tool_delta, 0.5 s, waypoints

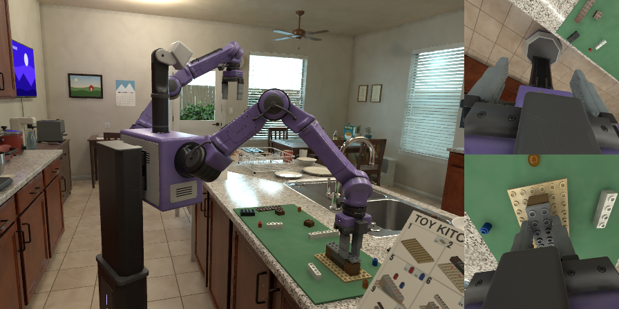R 369 450 883, 0 100 0, -95 0 -31, 31. L 0 -3 1517, 0 100 0, 66 0 -75, 94. Base. Camera 523, 1 18 98, 100 -3 0

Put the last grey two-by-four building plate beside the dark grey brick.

R500500504500500500469 L500500500
